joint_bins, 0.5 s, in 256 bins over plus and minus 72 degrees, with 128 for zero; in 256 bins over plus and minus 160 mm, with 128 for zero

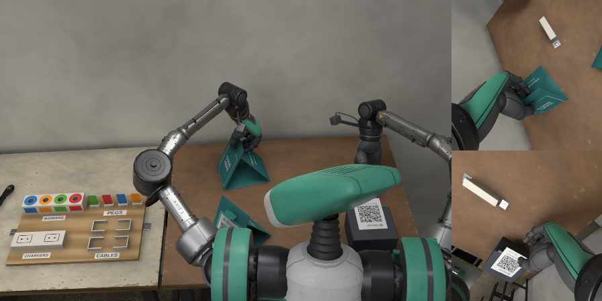R joints 129 31 -110 79 -52 105 -138, 478 -131 88, -90 -3 -43, 43 5 -90, 36, tips 15 21 124, 21 73 125, 4 73 125, -12 73 122, -27 75 109. L joints -38 133 67 87 113 -79 -40, 592 234 122, 2 44 -90, -29 86 42, 30, tips 15 -24 125, 21 -69 125, 4 -69 125, -12 -69 122, -27 -72 109. Torso joints 105. Base. Camera -584 77 1247, 71 12 -69, 11 -99 -7

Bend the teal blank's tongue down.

128 128 128 128 128 128 128 97 128 128 128 128 128 128 128 128 128 128 128 128 128 128 128 130 128 129 127 129 125 127 73 128 127 127 129 128 129 128 128 128 128 128 128 128 128 128 128 128 128 128
